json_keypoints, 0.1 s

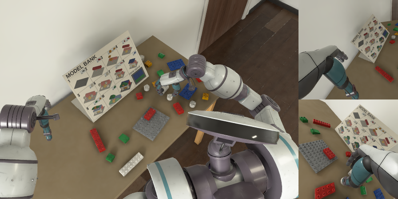R 651 -1 84, 1 0 -100, 49 87 0, 43, tips 22 26 153, 30 90 154, 5 90 155. L 498 552 332, 0 0 -100, -100 0 0, 119, tips 22 14 152, 30 -130 154, 6 -130 154. Base. Camera -93 308 1240, 53 -15 -84, -28 -96 0
{"right": {"points": [649.4, -0.8, 204.5, 635.0, -28.6, 84.4, 666.1, 26.7, 84.6], "thumb": [21.5, 26.1, 153.4], "index": [29.9, 89.9, 154.3], "middle": [5.3, 89.9, 154.6]}, "left": {"points": [497.6, 551.2, 452.3, 428.3, 551.7, 332.2, 567.3, 551.6, 332.4], "thumb": [21.5, 13.5, 151.9], "index": [29.9, -129.7, 153.6], "middle": [5.8, -130.2, 154.5]}, "base": [0.0, 0.0, 0.000]}

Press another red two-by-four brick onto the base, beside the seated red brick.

{"right": {"points": [682.6, -60.7, 205.1, 673.2, -90.6, 85.0, 693.1, -30.3, 85.2], "thumb": [21.3, 26.3, 152.9], "index": [29.8, 90.6, 154.3], "middle": [5.3, 90.0, 154.1]}, "left": {"points": [497.6, 551.3, 452.1, 428.2, 552.0, 332.1, 567.2, 551.8, 332.2]}, "base": [0.0, 0.1, 0.000]}
